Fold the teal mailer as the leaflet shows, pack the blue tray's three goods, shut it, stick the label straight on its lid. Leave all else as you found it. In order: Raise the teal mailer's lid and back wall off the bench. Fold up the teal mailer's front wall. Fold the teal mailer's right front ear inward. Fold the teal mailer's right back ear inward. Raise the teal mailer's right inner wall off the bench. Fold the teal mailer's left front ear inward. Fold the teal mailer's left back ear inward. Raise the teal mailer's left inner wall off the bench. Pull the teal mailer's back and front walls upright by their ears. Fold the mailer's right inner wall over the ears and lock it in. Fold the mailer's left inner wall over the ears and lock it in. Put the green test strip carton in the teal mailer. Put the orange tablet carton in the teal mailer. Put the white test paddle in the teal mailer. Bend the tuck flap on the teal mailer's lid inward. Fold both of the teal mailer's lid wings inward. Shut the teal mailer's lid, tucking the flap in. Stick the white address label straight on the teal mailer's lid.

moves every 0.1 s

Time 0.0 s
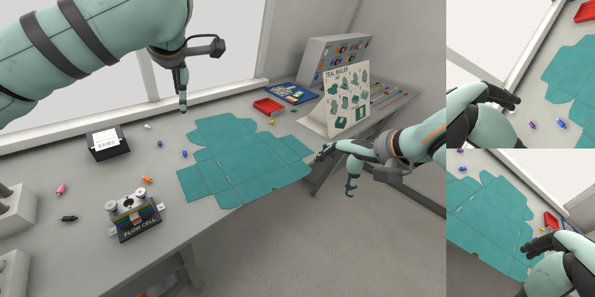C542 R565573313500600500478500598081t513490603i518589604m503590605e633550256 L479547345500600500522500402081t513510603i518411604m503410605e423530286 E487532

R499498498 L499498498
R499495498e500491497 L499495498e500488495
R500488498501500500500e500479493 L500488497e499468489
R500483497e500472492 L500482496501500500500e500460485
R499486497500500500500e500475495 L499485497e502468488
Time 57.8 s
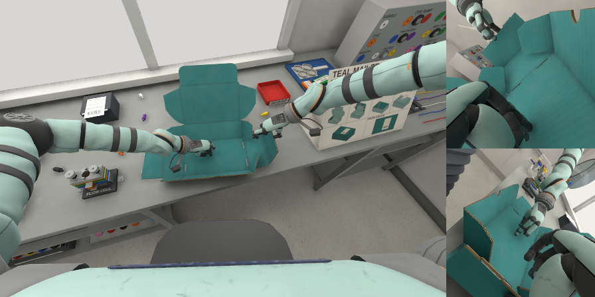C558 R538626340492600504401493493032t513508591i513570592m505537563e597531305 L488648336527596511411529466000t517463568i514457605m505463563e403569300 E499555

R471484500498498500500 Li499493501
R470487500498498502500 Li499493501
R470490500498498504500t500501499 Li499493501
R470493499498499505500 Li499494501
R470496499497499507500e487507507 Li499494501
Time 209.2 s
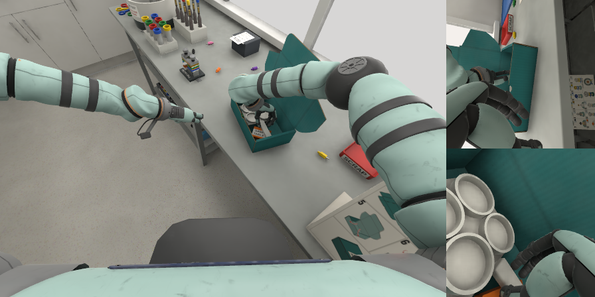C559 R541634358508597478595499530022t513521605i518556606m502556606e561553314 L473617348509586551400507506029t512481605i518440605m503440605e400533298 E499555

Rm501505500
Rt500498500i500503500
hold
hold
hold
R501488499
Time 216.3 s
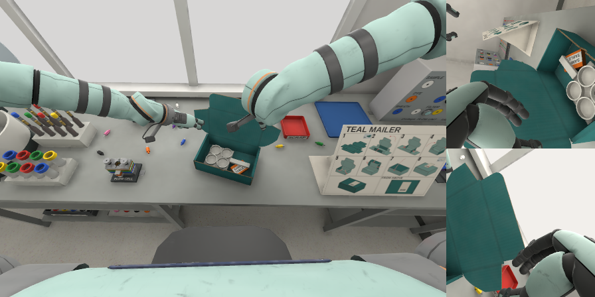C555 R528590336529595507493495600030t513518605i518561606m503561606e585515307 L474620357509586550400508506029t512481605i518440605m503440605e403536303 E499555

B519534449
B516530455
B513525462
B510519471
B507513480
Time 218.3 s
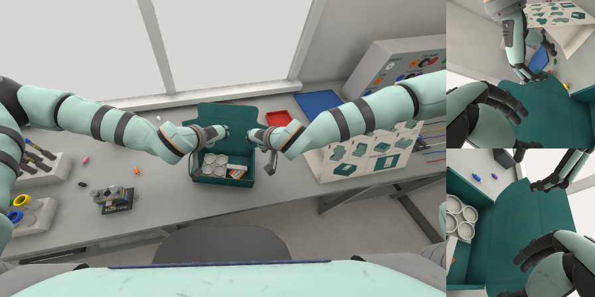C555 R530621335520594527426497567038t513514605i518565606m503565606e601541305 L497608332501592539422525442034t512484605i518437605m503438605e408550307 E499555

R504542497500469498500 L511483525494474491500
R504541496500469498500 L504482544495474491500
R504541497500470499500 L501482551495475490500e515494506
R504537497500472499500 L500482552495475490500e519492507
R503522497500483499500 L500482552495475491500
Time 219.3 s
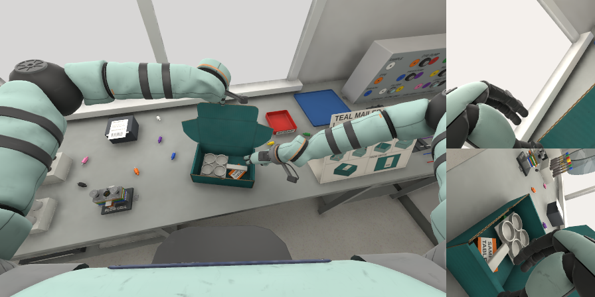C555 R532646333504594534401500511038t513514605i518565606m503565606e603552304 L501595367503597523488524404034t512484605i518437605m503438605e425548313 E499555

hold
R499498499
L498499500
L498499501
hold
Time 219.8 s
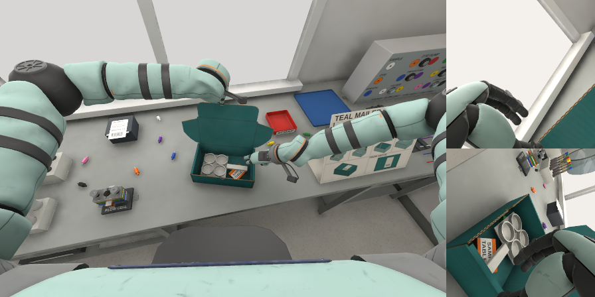C555 R532646333504594534401500511038t513514605i518565606m503565606e603551304 L501595367503597524487524404034t512484605i518437605m503438605e425548313 E499555

hold
L499498498
hold
R499507502t500506500i500493500m500494500 L499504498t501493500i500505500m500505500
R500521507 L500514497
R500526510t500506500i500493500m500494500 L500519497i500505500
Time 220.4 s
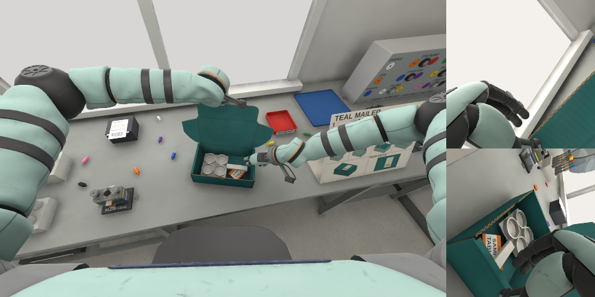C555 R532652336504594533401500511028t513519605i518559606m503560606e602556305 L501599367503597524487524404025t513479605i518441605m503442605e425550313 E499555

R500523509t500505500i500493500m500494500 L500519498t500495500i500505500m500505500
R501518506t500504500i500493500m500494500 L500514498t500495500i500505500m500505500
R500511503t500504500i500493500m500494500 L499506498i500505500
R500505501501501500500t500504500i500492499m500494499 Lt500495500i500505500m500505500
Rt500504500i500492500m500494500 Lt500495500i500505500m500505500
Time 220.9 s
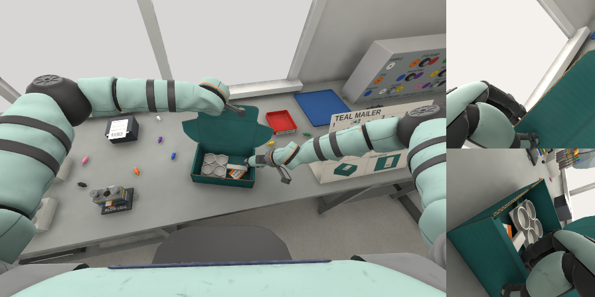C555 R533660338504594534401500512014t513524605i518550606m503552605e600564304 L501604367503597524487524404012t513473605i518448605m503448605e425555313 E499555

R499499499t500505500i500493500m500494500 L499498498t500495500i500505500m500505500
Rt500505500i500499499m500495500 L499498497502500500500t500495500i500506500m500505500
Rt500505500m500494500 L499498496t500495500i500506500m500505500
Rt499500500 L499499496502500500500t499495500i500506500m500505500e500499500
R500500499t501516494i498485495m500495497 L499499496503500499500t499497500i500505500m500505500e500499500
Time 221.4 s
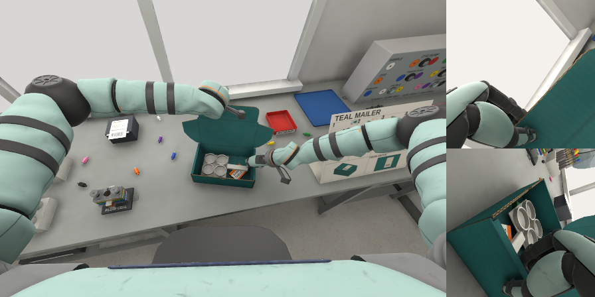C555 R532660339504594534401500512008t513527605i518548605m503547607e600564304 L501604366503596527487527405001t513468605i518454606m503454606e425555313 E499555

R500502499t503531484i497475490m501489493 L499499495504500499500t501484493i499511495m500504497
R500503499t506540474i497470484m501485490 L499500493506500499500t504469482i498521488m501508494
R500504499i498471483 L499501491507500499500t507459471i497527482m501512492
R500505499i497471482 L498501488510500499500t507461473
Rm500486492 L498502485512500499500t506463475i498528483m500514492
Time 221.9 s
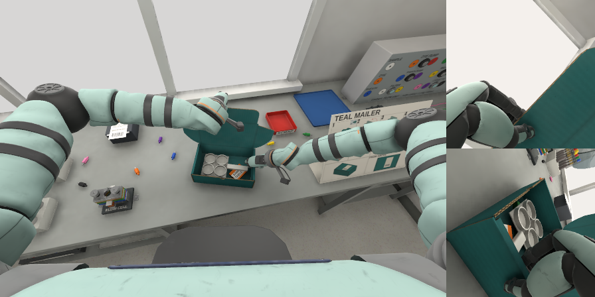C555 R532661339504594534401500512003t512529604i518544606m504545605e600565304 L501605362505591540488541409000t513464604i518455605m504454605e423558312 E499555

L498504485514500498500t506464475
L498507488516500498500
L498510490518500498500e499524494
L499513490518500497500e502524494
L499516491518500497500
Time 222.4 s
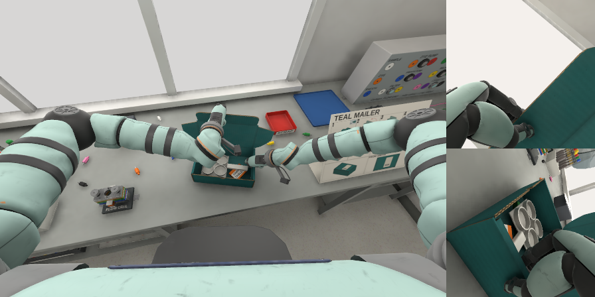C555 R532660340504594535401500512003t512529604i518544606m504545605e600566305 L500607356509573568491568427000t513462603i518454606m506454605e422569310 E499555

L499519493518500498500
L499520495517500498500
L499520496517500498500
L499519497517500498500e510523491
L499518496517500498500e512521491
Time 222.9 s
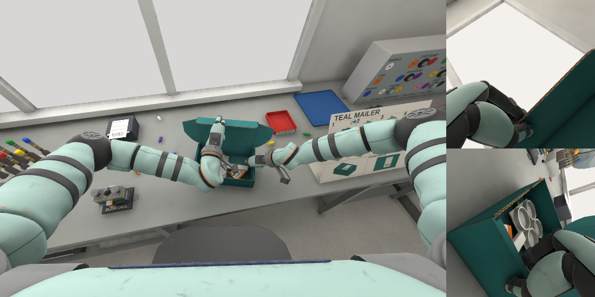C555 R532661340504594534401500512003t512529604i518544606m504545605e600566305 L500614354512545588495589455000t513463603i518454606m506453605e424583305 E499555

L500517497517500498500e512524488
Rt507539476i497470482m500487493 L500516499517500498500e511528485
L500516500517500498500e512528483
L500516501516500498500t506464474i498528483m498514493e514527482
L500514502514500499500e515522484
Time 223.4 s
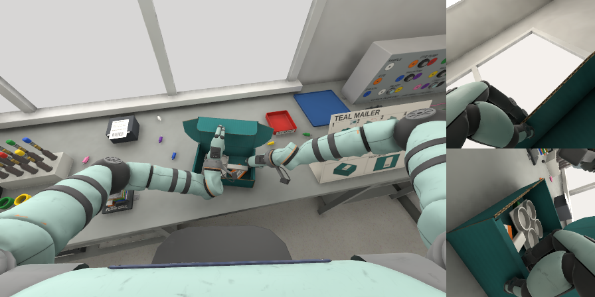C555 R532661340504594534401500512003t512529604i518544606m503545605e600566305 L500620353513513598499599487000t513464604i518454606m507453605e431597297 E499555

L501513503511500499500e516519486
L501511504509500499500e515516488
L501509504507500499500e514512490
L501507503504500500500e510508492
hold
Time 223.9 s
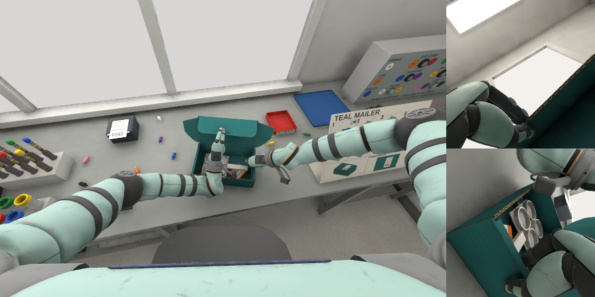C555 R532661340504594534401500512003t512529604i518544606m503545605e600566305 L500623355514496599501600504000t513464604i518455606m508453605e438605291 E499555

Rt508539476i497470481m501488494
hold
hold
R501502499t503522491i498484492m500494497 L500500500495499501500t503479489i499515493m497509496
R501500499t499500500i499500500m499500500 L500497498491499501500t501500500i500501500m500501500
R501499499t499499500i499501500m499501500 L499493497487500502500t500501500i501499500m501499500
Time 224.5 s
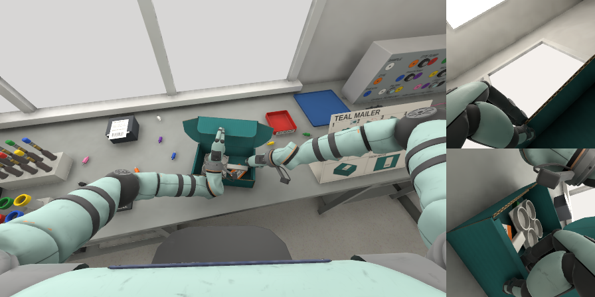C555 R532660339504594534401500512004t513528604i519545606m504545605e600565305 L500623354513502599500600498000t512465604i515454606m507453605e436604291 E499555

R501497498t499499500i499501500m499502500 L498488496483500503500t501501500i502498500m502498500
R500492497t500499499i500501499m500502499 L499485496480500503500t500501500i501498500m501498500
R499486495t500498499i500502499m500502499 L499484497479500503500t500503500i500497500m500498500e480480513
R499479491t500493500i500511499m500508500 L499483498480500503500t500510500i500491499m499493499e484479513
R498473489t500487500i500518498m500513500 L500483498482500503500t500515500i500485498m498489499e487482510
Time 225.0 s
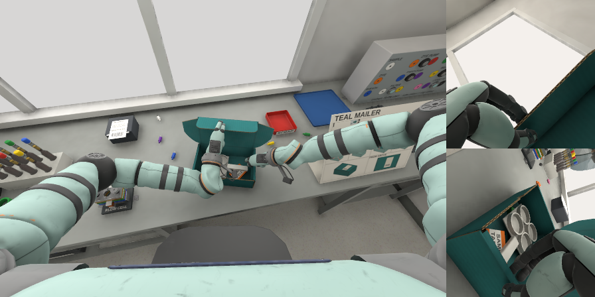C555 R532653336504594534401500512016t512523604i518552606m503552605e601560304 L499616352512541591495591460012t513471604i518448606m508446606e424594297 E499555

R498471489t500486500i500518499m500516500e502473503 L499484491489500502500i500488499m497490499e490490504
R499474490t501492500i500511500e501475502 L497486482496500500500i500493500m497495500e492499498
R499483494e501485501 L495486476i500499501e492504494
Re499495501 L496485474m498501500e493505493
L497490483e496503496
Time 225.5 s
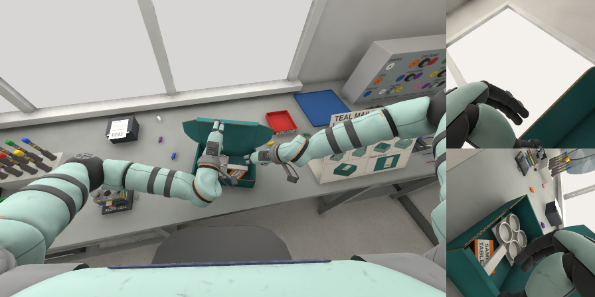C555 R532645333504594534401500512040t513513604i518566605m503566605e603550305 L498609341512547587494588453030t513482604i518439606m504439605e419593296 E499555

R499499499i500499500
L500499499
hold
hold
hold
R499499498
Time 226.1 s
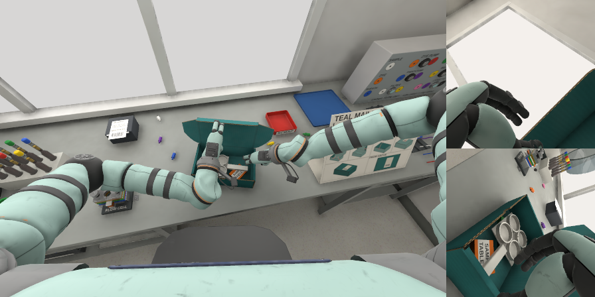C555 R532645333504594534401500512040t513513604i518565605m503566605e602550304 L498609341512547587494588453030t513482604i518439606m504439605e418594296 E499555

R498499499 L500499497
hold
hold
R500499499
hold
R504492501501493499500t500494500i500506500m500506500 L487495505495502504500t500506500i500494500m500494500
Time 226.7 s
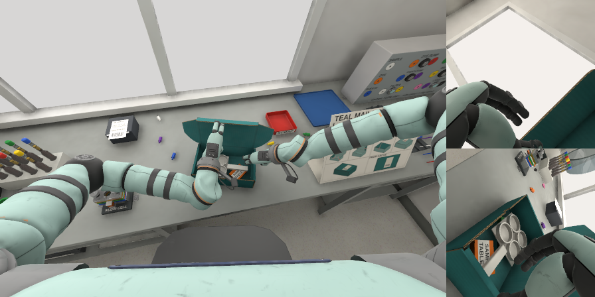C555 R532645333504594534401500512040t513513604i518565605m503566605e602551305 L498609341512547588494588453030t513482604i518439606m504439605e418594295 E499555

R512479506504482497500t500493500i500508500m500508500 L465489516485505512500t500512500i500489500m500488500e459455511
R517470509506476495500i500507500 L450485522479507517500i500489500m500488500e446429511
R519468510506474495500 L447485522478509518500t500508500e449417504
R520468511506473495500 L456487516483513519500
R520468510506472495500 L470491509492519519500
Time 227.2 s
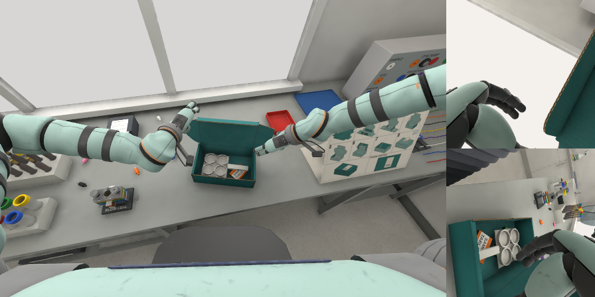C555 R542629339493590544407509465054t513506604i518573605m503573605e603532302 L474603351505576565457561433054t513494604i518428606m504427605e395558298 E499555

R520469515506473495500 L482494504499524518500
R518472524505475495500 L488497502502526516500
R510482534504481496500 L491498501504527515500e489473488
R498495545502491498500 L492499500505528515500e493481490
R493501539 L493501500505528514500e492491490
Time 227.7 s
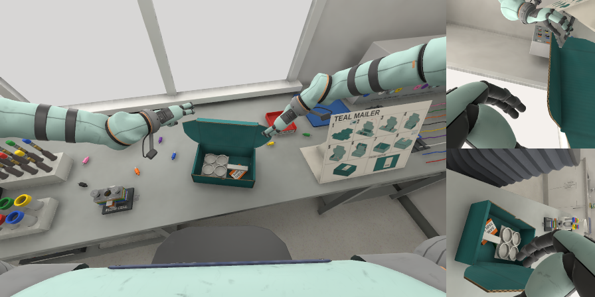C555 R546620357483587546424518437054t513506604i518573605m503573605e597527306 L468602352515574566415544471055t513494604i518428606m504427605e386540290 E499555

R495502518 L494502500504528514500
R499498503501500500500 L495499498505527514500
L496500497505527515500
L494501498505527515500
R500499498 L494502500505527514500
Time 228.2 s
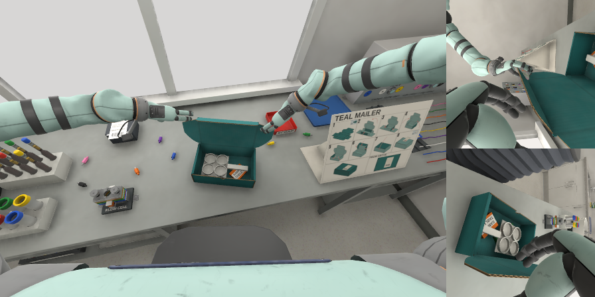C555 R545620360483587546424518437054t513506604i518573605m503573605e595529307 L465603352528573562404517522055t513494604i518428606m504427605e381550284 E499555

L495503502505528514500
L497504505504528514500
L499509510503526515500
L501517516501525517500
L503526525498522519500
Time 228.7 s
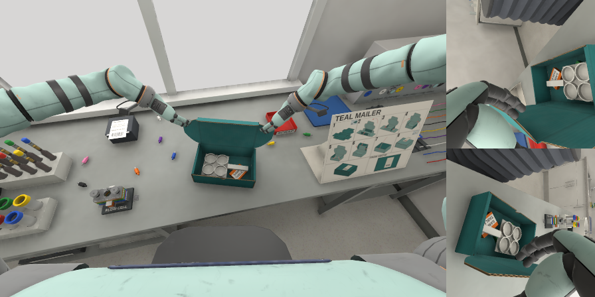C555 R545620359483587546424518437054t513506604i518573605m503573605e595529307 L464610359535580549426490567055t513494604i518428606m504427605e390554294 E499555

L506534534496518519500
L506529529497512515500
L504513513499505508500
hold
hold
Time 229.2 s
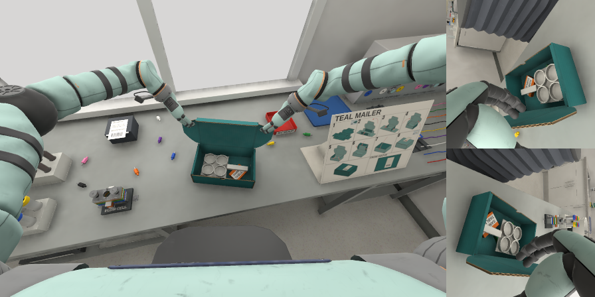C555 R545621359483587546424518437054t513506604i518573605m503573605e594529306 L465620368527587541440482578055t513494604i518428606m504427605e409556307 E499555

L498498498
L499499499500500500500
hold
hold
hold
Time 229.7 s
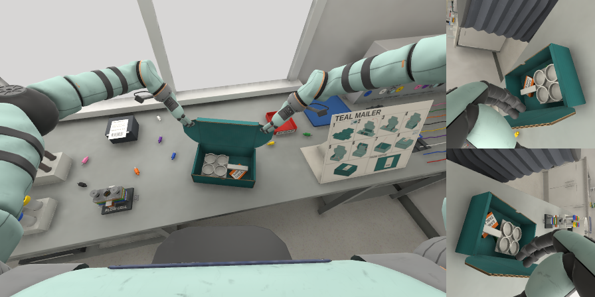C555 R545620359483587546424518437054t513506604i518573605m503573605e595529307 L465620368527587541440482578055t513494604i518428606m504427605e410556307 E499555

hold
R501498498
R501498499
hold
hold
hold
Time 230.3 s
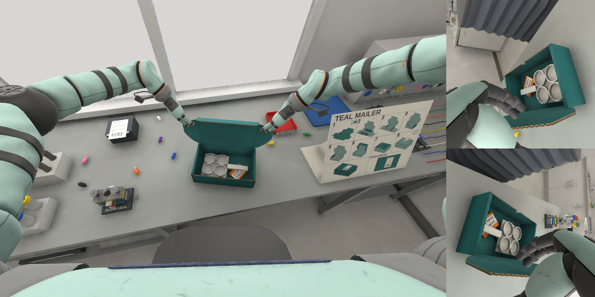C555 R546620360483587546424518437054t513506604i518573605m503573605e595529307 L465620368527587541440482578055t513494604i518428606m504427605e410556308 E499555

R497508498t500507500i500495500m500495500 L503508497t500494500i500504500m500505500
R494518497 L505517496
R495522497i500495500 L504521496t500494500
R498519497t500505500i500495500m500495500 L502520497t500495500i500504500m500505500
R500511498t500504500i500495500m500495500 L500511498t500496500i500505500m500505500
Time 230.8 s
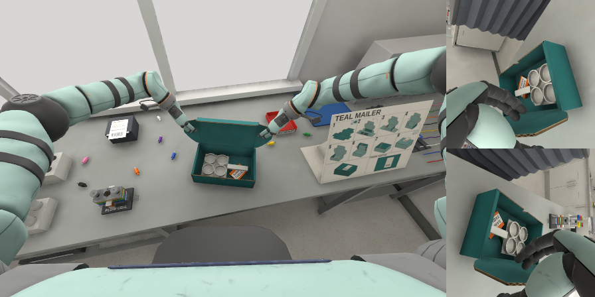C555 R544629359483587546424518437043t513513604i518568605m503568605e594536309 L467629367527587541440482578044t513488604i518432606m504432605e412561308 E499555

Ri500495500 L500502498t500496500i500505500m500505500
R500498497t500503500i500495500m500495500 L499499497t500496500i500505500m500505500
R499498496t500503500i500495500m500496500 L499498496t500496500i500506500m500505500
R499498496t500503500i500495500m500496500 L500498496i500506500m500505500
R500498496t500503500i500495500m500496500 L500498496t500496500i500506500m500505500
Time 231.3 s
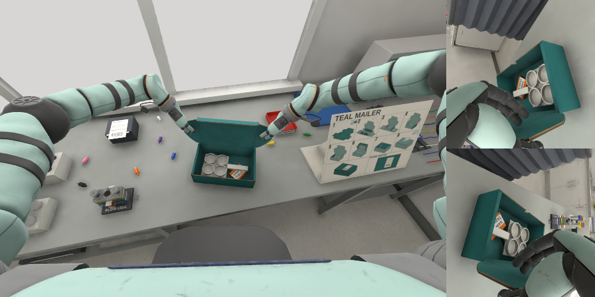C555 R544630358483587546424518437031t513517604i518560605m503561605e594536309 L467630366527587541440482578030t513483604i518440606m504440605e412562307 E499555

R500498496t500503500i500495500m500496500 L499498495i500506500m500505500
R500498495t500503500i500495500m500496500 L499498494t500496500i500506500m499505500
R499498494501501500500t500503500i500495500m500496500 L500498494t500499500i500507500m499505500
R498498494501502501500t500504500i500495500m500496500 L500498494500499499500t500502500i500507500m500505500
R498498493501502501500i500495500m500496500 L500498494501498498500i500507500m501500500
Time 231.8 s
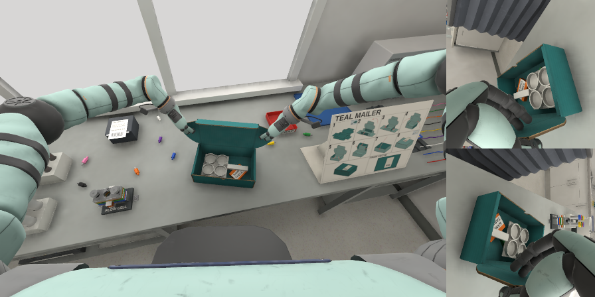C555 R543630356483587547423518439021t513521604i518553605m503556605e595535308 L466630364527587541439482577021t513481604i518449606m503446606e409561306 E499555

R499498493501502501500t500499500i500495500m500496500 L500498494501497499500i500507499
R498498494501503501500i500494500m500501500 L500498494501496499500i500507499
R498498495500503502500i500494500m500501500 L500498494500497498500t501490499i499506498m500504499
R499498496500502502500t500499500i500494500 L500498495500498498500t502474492i498514493m500510496
Rt500508499i500495498m500497500 Lt504461483i498521487m500515494
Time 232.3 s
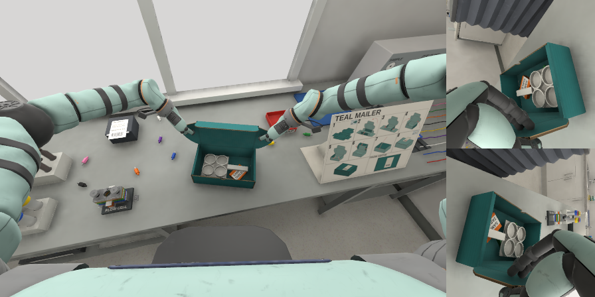C555 R543630354483586549420517442018t513519604i518545606m503555605e598535306 L467630362527586544434483574010t513476604i517459604m504447605e405562304 E499555

Rt502525492i499486492m500491497 L500499499t504468484i499519487m500515493
R500499499t504538483i498479486m501487495 Lt505471485i499521485m500513494
Rt504528487i498485490 Lm500511494
Rt504522491i498485492m500490496 L500498499t505469483i498524485m500514494
Rt505522490 Lt505468482
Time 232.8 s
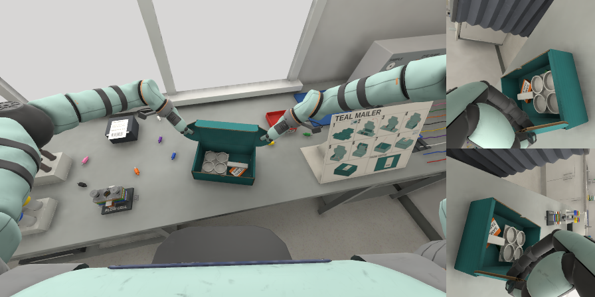C555 R543630354482586549420516442001t512531602i518539603m504549604e598536306 L467630362528586544434484574000t512470602i517461603m504453603e405562304 E499555

Rt505524488i498483490
Rt506528485i498481488m501490495 Lt506467481i497524484m500513493
R499498498501502500500t507531481i498478485m501488493 L500499498501499500500
R497498495503508503500m501488494 L502499495502493496500
R494499492505513506500t507533481i497475485m500486494 L504498491503486492500
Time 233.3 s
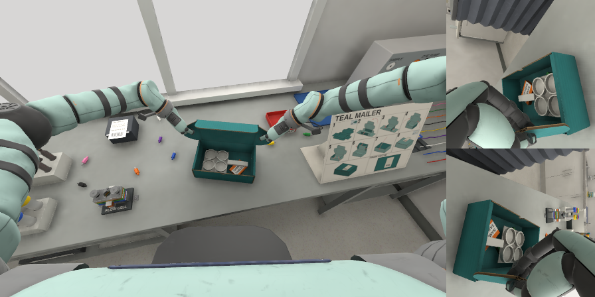C555 R542630353483585551417516447000t511531602i517539603m504547604e600536305 L467630361528585546431485571000t512471603i517463603m504455604e403563302 E499555

R492499490506516508500t507533480i497476485m500487494 L505498488504483491500
R491498490506517509500 L507498488504483491500e482506485
R491498492506516509500t508535479i497476483m499491494 L508499490504484490500m500509495e486506487
R490499494506516509500 L509499492504484490500e488507488
R489500495505516509500 L510500493503484490500
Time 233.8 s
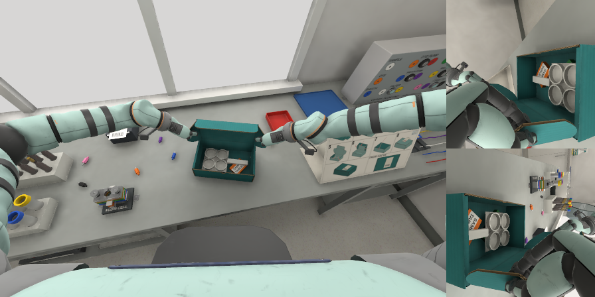C555 R538630350488576563403505476000t512530603i517538604m503543603e611546298 L470630357525576560411495545000t513471603i517463603m503458603e393566295 E499555

R490499496505515510500i497476484m501494497 L510499493502485489500
R490499497505514512500 L509499494501487488500t506466480i497524483m501506497
R490499498504513512500 L510499495501487487500
R490499498504512513500i497474482 L510499496501487487500
R489499499504512513500 L510499497500488487500t505467481i497526482
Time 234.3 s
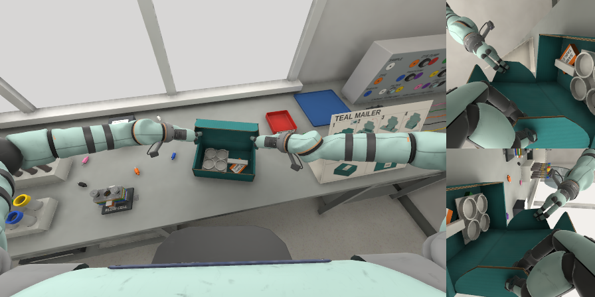C555 R533630349491570571401485502000t513531603i518539604m504543603e617567288 L475630355525570567403516519000t514470602i517461604m504459603e390570291 E499555

R490500501503513513500 L511500499499488487500
R490500502502513513500 L511500500499487487500
R490499502502512513500 L510500500499487488500t504469482i497528480
R490499502503512513500 L509499500499487488500
R491499503503512513500 L509499501499488488500
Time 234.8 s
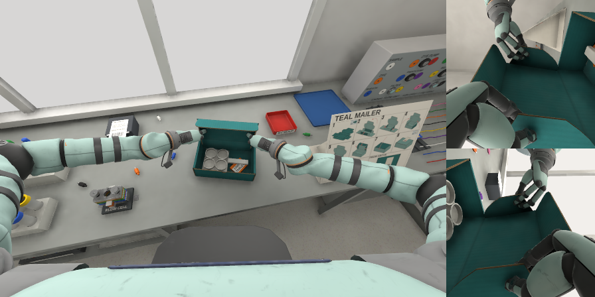C555 R528630351493566575411462525000t513531603i517539604m504543603e614589278 L480630356523566572408539495000t513469602i517461604m504458603e392575291 E499555

R491499503502511512500 L510500501500490488500
R491499503502509511500 L509500501500491489500e508520495
R492499502502506508500 L507499501500494492500e507513498
R496498498501498500500 L503499498500502500500e502501501
R500498494500489493500 L499499495501510508500
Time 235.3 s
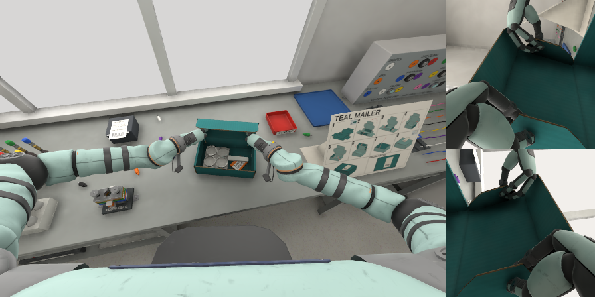C555 R527630353496563577421451536000t510531602i517539604m504543603e609599272 L482630357522563574415550482000t511470602i517462604m504458603e394581289 E499555

R502498493499485489500 L496498495502514512500
R504499492499485488500t509534479i497473481 L494499493502514513500
R504503484500487489500 L493503485502513512500
R502507475501489490500 L493508477503511510500
R500509476505492493500 L494509478507507506500
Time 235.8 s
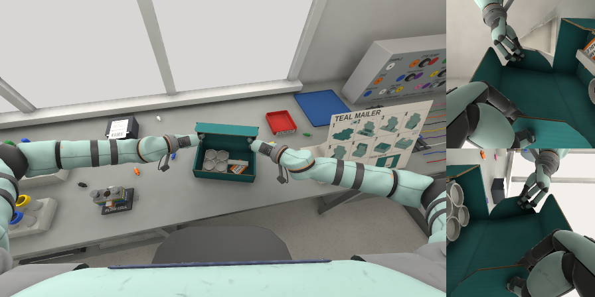C555 R529632347493565576407468519000t512531602i517539604m504543603e616586276 L478631352524565572406533502000t512470602i517462604m504458603e390573289 E499555

R498509481509495495500 L496509481510504503500
R498510485512497496500 L498510485512503501500e496522483
R498512486513498497500 L498512487514502501500
R499513487513498496500 L498514488514502502500
R499514487513497495500e491523473 L498515488514503502500
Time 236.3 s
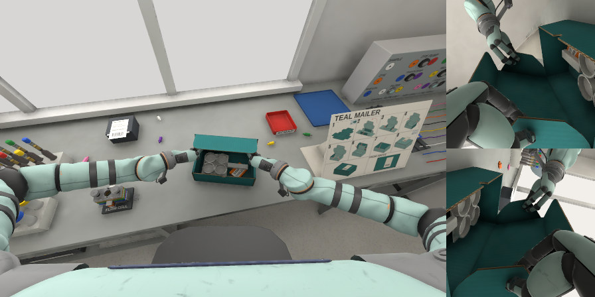C555 R530637339493550586404473508000t512531602i517539604m504543603e615598264 L476637345526550583405527514000t512470602i517462604m504458603e388583281 E499555

R499515488514497494500i497472480m500495498e489523471 L498516489514503503500
R499516489514498494500e486525469 L498516490514502503500
R500517490513498494500e486521473 L497517491514501503500
R501518491513499493500e490512486 L498518492514501503500t507468482i497528480m500505497
R501517493512499494500e494505499 L498517494513501503500
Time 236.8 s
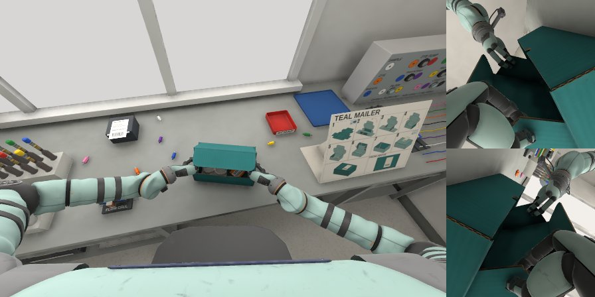C555 R530646334494525597401485498000t512531603i517539604m503543603e609608251 L475646339528525593404516524000t512470602i517462604m504459603e390591277 E499555

R500516494511499496500 L498516495512501502500
R500514496508499498500 L498514496509500501500
R500510497505500499500t509533479m501497498 L499510498506500500500
R500505497502500499500 L500505498
Li497529478
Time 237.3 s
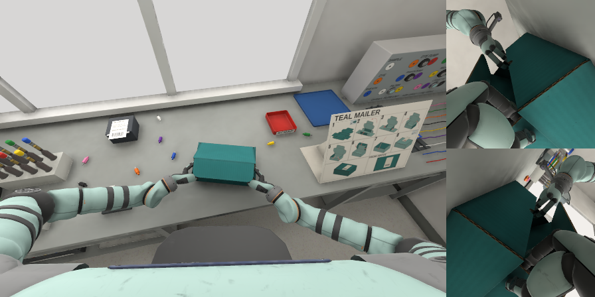C555 R530652332494512599401489495000t512531602i517539605m504543603e607609253 L474652338528512595404512527000t512469602i517461604m503458603e394597276 E499555

hold
R500499499t508533480i497471479m500496498
hold
L499499500
Rt504518492i498484491m500498499 Lt504482493i498516491m500502499
Rt501500500i500499500m501500500 Lt500501500i500501500m500501500
Rt500499500i500501500m500501500 Li500499500m500499500
Rt500498500i500501500m500502500 Lt500501500i500499500m500498500
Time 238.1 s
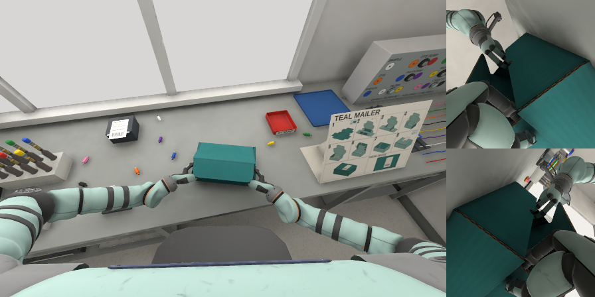C555 R530653332494512599401489495000t512530603i518541605m504544603e607609253 L474652338528512595404512527000t512471603i518460605m503458603e394597276 E499555

Rt500499500i500501500m500502500 Lt500501500i500499500m500498500
Rt501498500i500502500m500503500 Lt500502500i500498500m500497500
Rt501491500i500514499m500510501 Lt501509501i500486500m500490501
Rt501488501i500516499m499510501 Lt501510501i500482499m500488501
Rt500492501i500513500m499509501 Lt501507501i500486500
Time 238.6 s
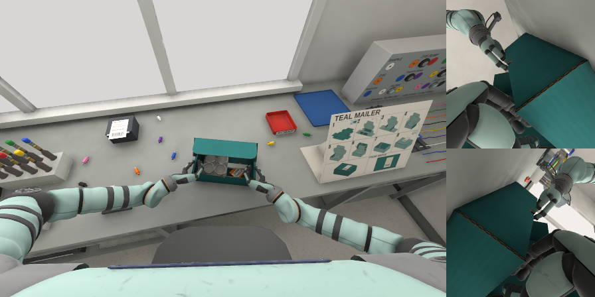C555 R530653331494513599401489495011t513525603i518548605m504550604e607609253 L474652338528512595404511527011t512476603i518453605m503451604e394597276 E499555

Rt500498501m499505501 Lt500502501m500494501
Lt500499501
hold
R500497500 L500497499
R500494500499500500500 L500494499499500501500
